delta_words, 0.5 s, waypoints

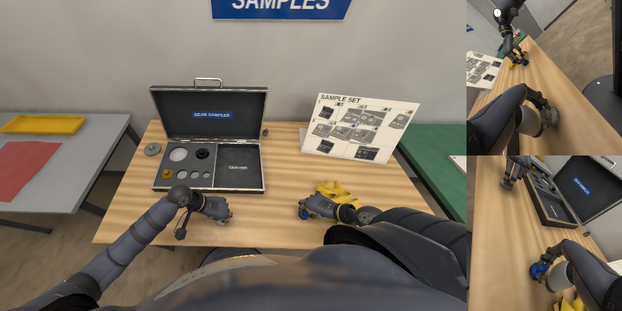R 294 646 175, -3 100 3, -71 -4 71, 10, tips 14 34 124, 24 60 125, 6 58 124, -10 41 57, -22 41 52. L -52 648 155, 3 100 0, -100 3 5, 11, tips 16 -34 124, 24 -59 125, 6 -61 125, -10 -41 58, -22 -41 53. Base. Head -13 54. Camera 681, 0 81 58, 100 0 0

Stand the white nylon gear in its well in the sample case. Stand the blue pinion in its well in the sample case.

R left 1 up 66 away 3 ccw 1 close 10t502510497i498492497m500499500r499503498l500501499 L left 6 up 65 away 4 ccw 2 close 11t500488496i499506499m500508497r500497497l500500499 B500500500
